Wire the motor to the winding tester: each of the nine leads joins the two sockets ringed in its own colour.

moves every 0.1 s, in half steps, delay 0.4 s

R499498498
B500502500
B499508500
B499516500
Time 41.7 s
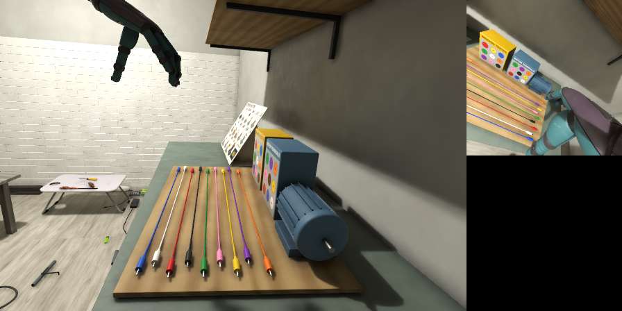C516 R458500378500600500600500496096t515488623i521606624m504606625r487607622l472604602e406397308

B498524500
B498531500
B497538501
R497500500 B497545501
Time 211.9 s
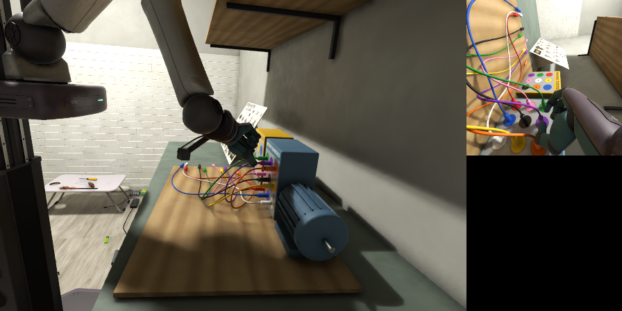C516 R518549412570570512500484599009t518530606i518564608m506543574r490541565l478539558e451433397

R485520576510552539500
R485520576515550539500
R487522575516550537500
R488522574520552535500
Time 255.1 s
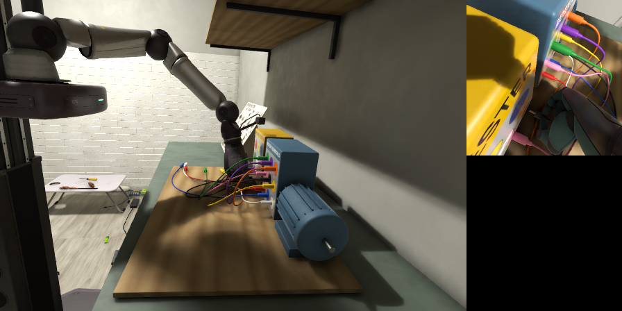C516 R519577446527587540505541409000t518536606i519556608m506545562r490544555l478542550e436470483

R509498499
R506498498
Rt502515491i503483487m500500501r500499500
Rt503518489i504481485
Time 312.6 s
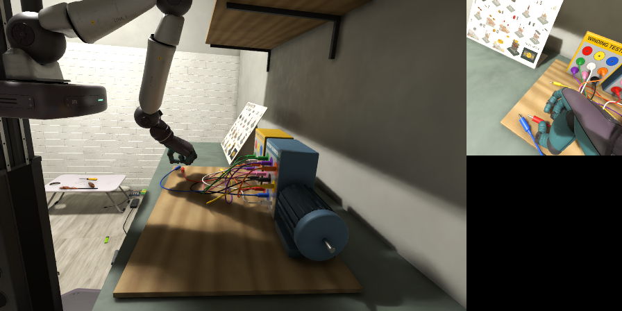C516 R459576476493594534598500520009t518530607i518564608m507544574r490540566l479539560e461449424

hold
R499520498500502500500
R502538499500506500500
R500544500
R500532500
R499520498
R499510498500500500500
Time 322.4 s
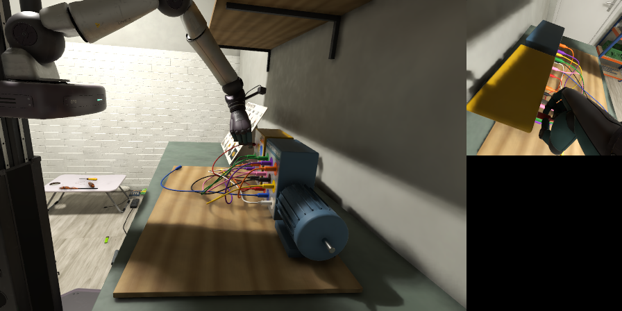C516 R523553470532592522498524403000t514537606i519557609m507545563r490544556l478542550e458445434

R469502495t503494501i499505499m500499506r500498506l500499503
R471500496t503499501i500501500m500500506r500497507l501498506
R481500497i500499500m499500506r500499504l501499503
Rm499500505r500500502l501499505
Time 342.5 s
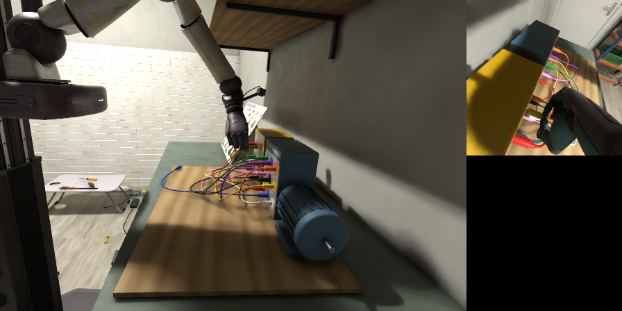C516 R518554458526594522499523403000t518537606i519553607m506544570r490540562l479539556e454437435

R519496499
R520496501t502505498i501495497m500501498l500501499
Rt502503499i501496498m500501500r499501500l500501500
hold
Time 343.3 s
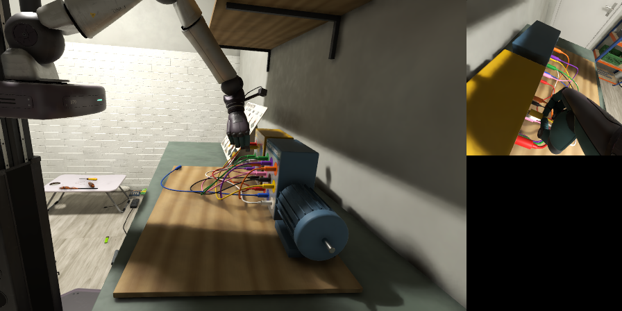C516 R519554458526594522498523403000t517538605i519553607m506544566r490542558l478541553e454438435

R500496497t502507497i502492496m500500498r499501499l500501499
R493496497m500501498r499501498l500501498
hold
R503496498
R515496497
R520494498
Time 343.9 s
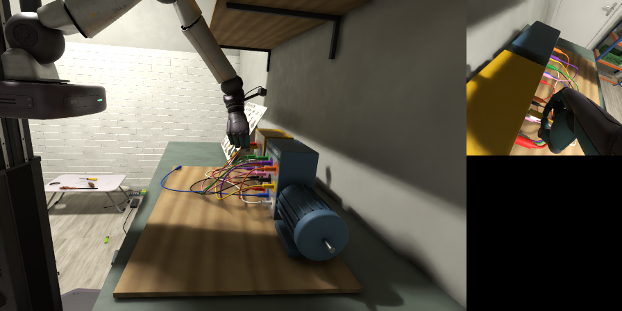C516 R519554458526594522499523403000t517538606i520553608m506544564r490543558l478541553e454437435

R526494499
R526494499
hold
hold
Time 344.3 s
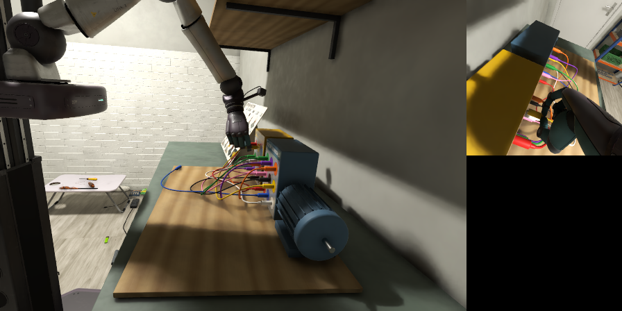C516 R518554458526594522498523403000t518538606i522553608m506545563r490543556l478542551e454438434

R510494500
R500494500t500503499i498496498m500500501l501500501
R498494501m500499502r500499502l501499502
R500494500
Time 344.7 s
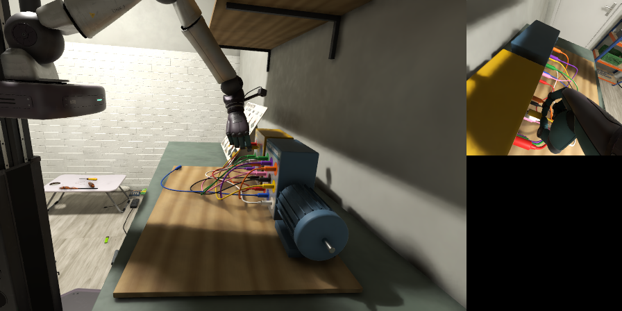C516 R518554458525594522498523403000t518538606i522553608m506545563r490543556l478542551e455438434

R507494500
R514494500m500500502r500500501l500500501
R519496499r500500502
R523496498i501495498m500500502l501500501
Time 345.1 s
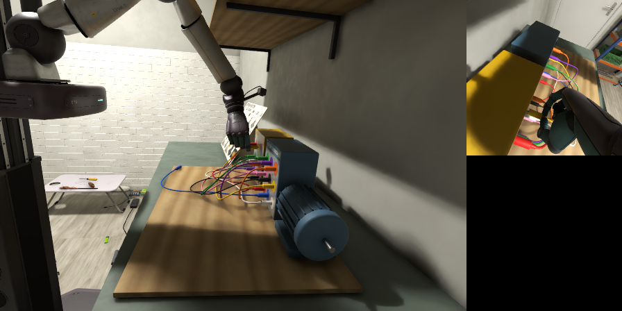C516 R519554458526594522499523403000t517537606i519553608m506544565r490542557l478541552e454437434

Rt501504498i501494497r500500501
Rr500500499
Rt501505497i501493496m500500499l500500499
R513496498t502506497m500501498r500500498
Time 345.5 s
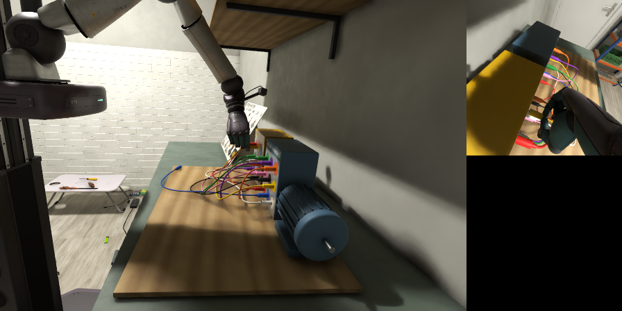C516 R519554458526594522499523403000t517538606i519554608m506544566r490542559l478541554e455438434

Ri502492496r500501498l500501498
Rm500500498
R506498498t501503498i501496497m500499501r500500501l500500501
R504498499500500500500t500497501i498504499m500499505r500500503l500500503
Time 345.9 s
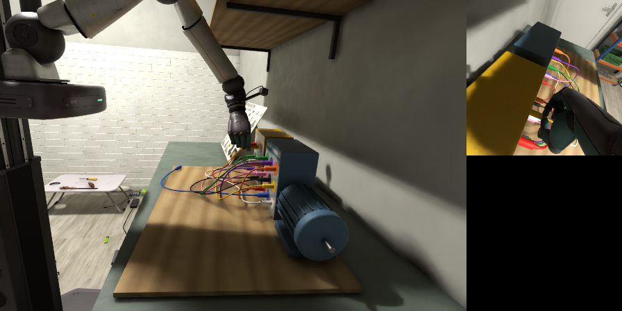C516 R520553458526594522499523403000t517538606i519553608m507544566r490542559l478541553e455438434

R502496499t500493501i497510500m500500506r500499504l500499504
R499496498t500491503i498511501m500500506
R493490497t501491503m500500502r500500502l500500503
R489484498t501495500m500500502r500500502l500500502
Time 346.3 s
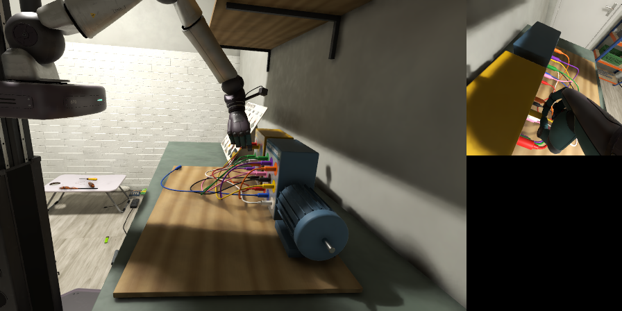C516 R520554458526594522498523403000t517537605i519555607m507543568r490542560l478541554e455438434

R468476500t500500499m500500503r500500502
R445474504500498500500i500499500r500500502
R414480516496484498500r500500502l501499501e461448517
R392494527493468497500r500499501e453446530
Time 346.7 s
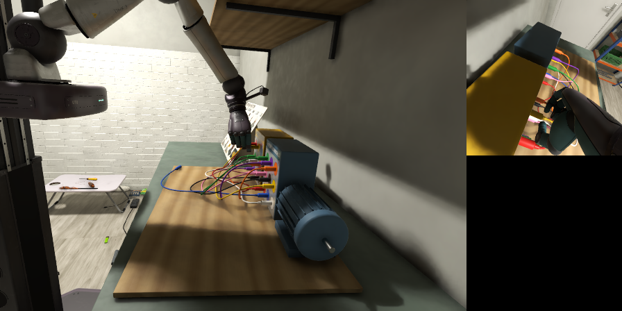C516 R519552458526594522498523403011t518528607i518565608m507544572r490542563l478541558e454437434

R384508532492452496500r500499501
R389518533491444494500r500499501l500499501
R400524531490440492500
R408528530490440492500
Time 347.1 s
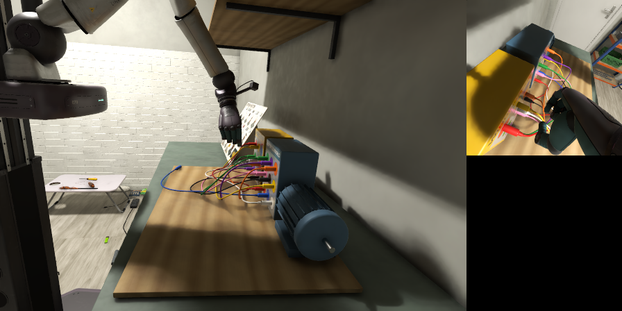C516 R507549461525594522507521403009t517530607i518564608m507543575r490542565l478540559e448429436

R416530529492440491500
R417532528493440490500l501500500
R417534528495440489500
R416536529495438489500
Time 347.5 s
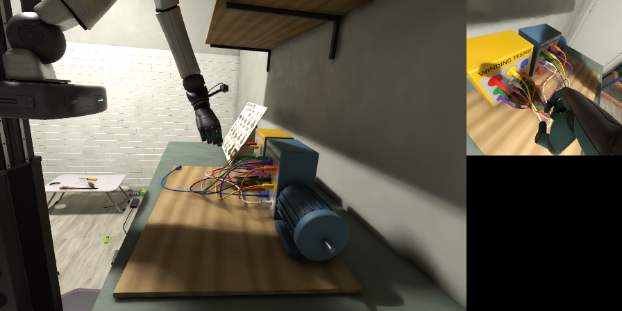C516 R486554468520595525546513412009t517530607i518564608m507543575r490541566l478539560e440423444

R414542533495438489500
R410548536496440488500
R407560541499446488500
R409568541501454492500
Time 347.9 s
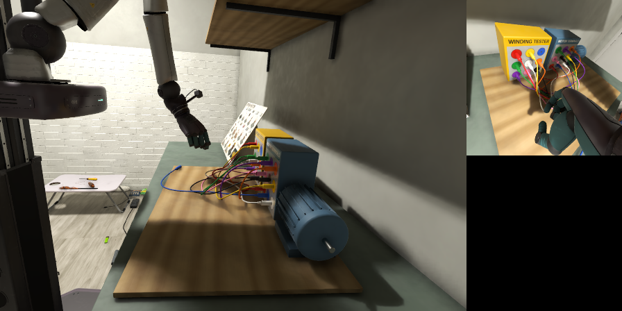C516 R472560473516595528575506435009t517530607i518564608m507543575r490541566l479539560e436425454

R432564532501470494500
R461550517
R485528506
hold
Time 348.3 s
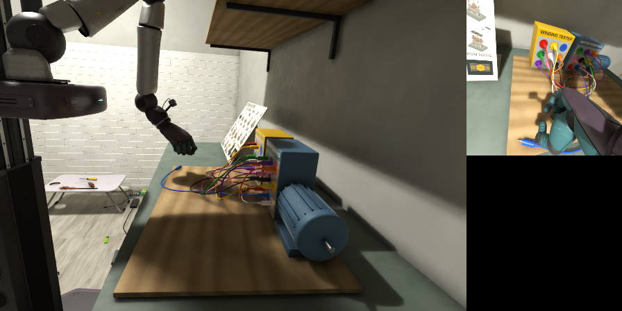C516 R458570479513594531591501459009t517530607i518564608m507543575r490541566l479539560e438436464

R499502498
hold
hold
hold
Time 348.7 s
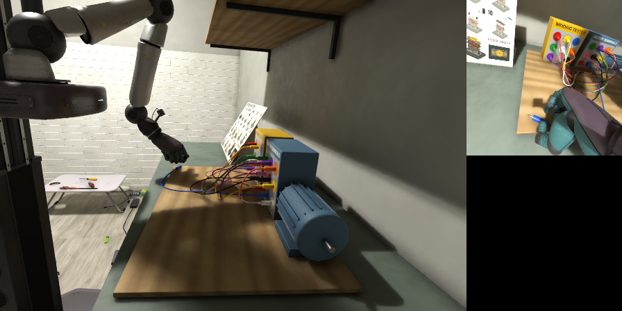C516 R453577482512594531594500465009t517530607i518564608m507543575r490541566l479539560e440444470

hold
R502518499502502499500
R503536500503504500500
R502542499
R500532500
R499518498
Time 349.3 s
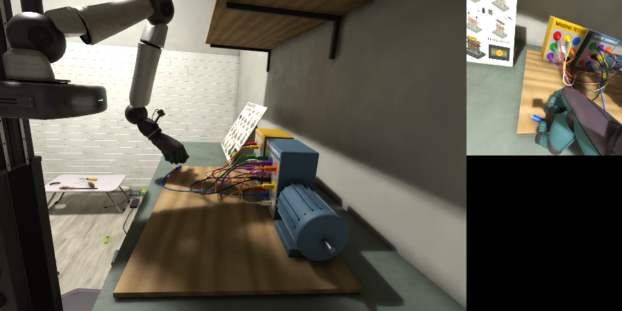C516 R453578482512594532593500464009t517530607i518564608m507543575r490541566l479539560e440445470

R499510498
hold
hold
hold
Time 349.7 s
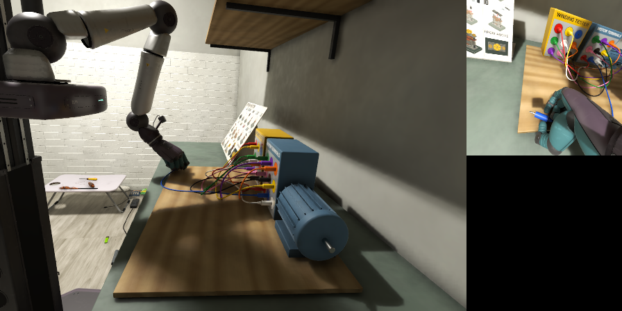C516 R454584482512594532593500463009t517530607i518564608m507543575r490541566l479539560e442452471

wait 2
Rt500505500i500495500
hold
Ri501495500
Ri501495500
Rt500502500i501495500
Rt500502498i501495498m500500499
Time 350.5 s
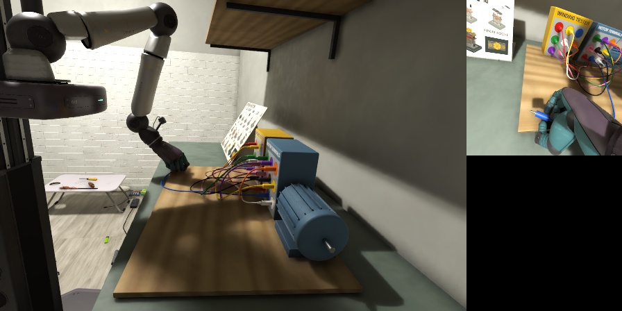C516 R454584482512594532593500463005t518533606i518561608m507543575r490541566l479539560e442452471

Rt502514491i503486490m500500497r500500498l500501498
Rt503524483i505478481r500500497l500500497
Rt503521486i504481485m500500497l501500497
Rt502519489i504482489m500500497r500500497l501501497
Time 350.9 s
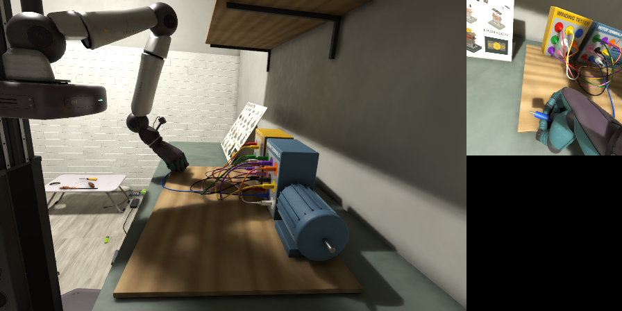C516 R454584482512594532593500463001t518534607i519557608m507543574r490541566l479539560e443452471

Rt502514493i503486492m500500497r500500497l501501497
Rt501512494i502487493m500500497
R499496498m500500497r500500497l500500498
R499490498
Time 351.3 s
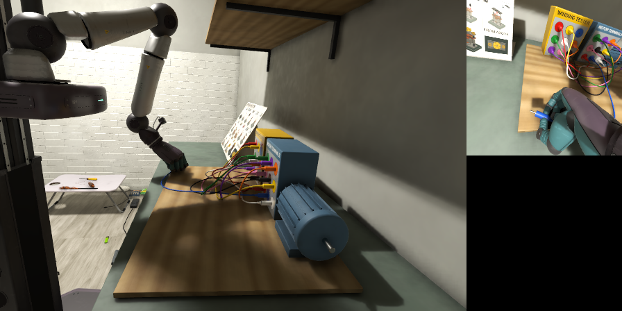C516 R453585482512594532593500463000t518536605i519556607m507544571r490540563l479539556e443453471

R499474498i501487492m500500497r500501497l500500498
R498448497
R503418491500506500500t502513492m500500497l500501498
R512392479500516503500m500501498r499501498
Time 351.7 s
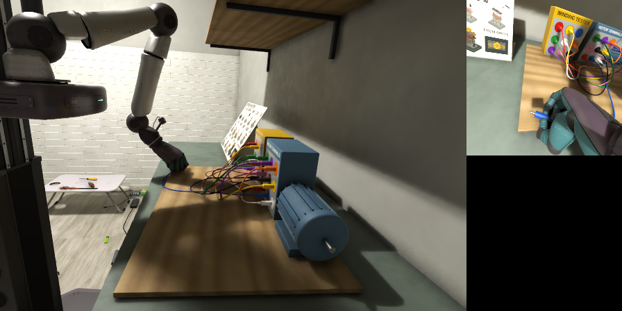C516 R454584482512594532593500463000t518536606i521556608m507544567r490540559l479540553e442452471

R532384466502530506500
R553388453504544509500t502514491i502486491m500501499r500501499l500501499
R571406441505554511500t503517489i503483489r500501499
R585426436506560513500t504520487i504481486
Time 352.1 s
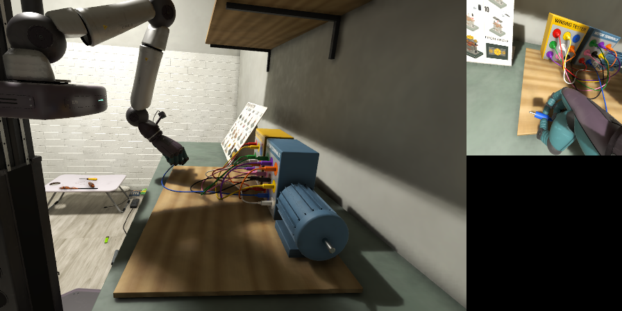C516 R454574481513594532592500461000t517536606i519556607m507544564r490541557l479541552e439439466

R590446433506562513500i504481487
R595462434508562511500t502516491i503485491m500501498r500501499
R597474433510562510500t501512493i502487493m500501499
R602482434511564509500r500501500
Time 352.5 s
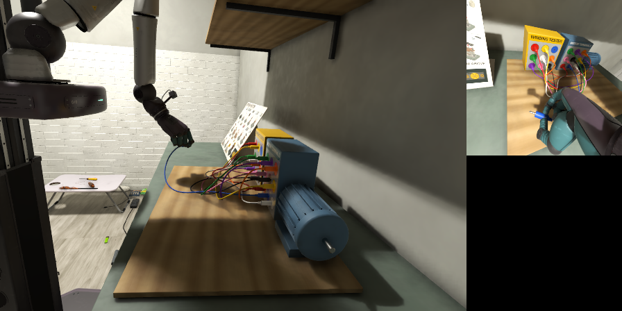C516 R464556473516594530578506438000t518536606i519556607m507545563r490542556l478542551e432419452

R607490433510562508500i502487492
R612498434510560508500
R617508438509552506500t502516490i501484489m500499501
R623518446508542504500t503519488i503482487
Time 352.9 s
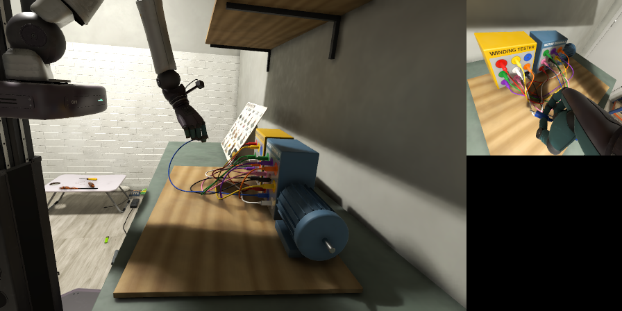C516 R484549460521594528544516412000t518536606i521556608m507546562r490543555l478542550e435417441

R609522461506528501500t504522486i504480485
R581522476t504524483i505478482
R546516490t504526481i506476480
R519508496t503524484i505478483
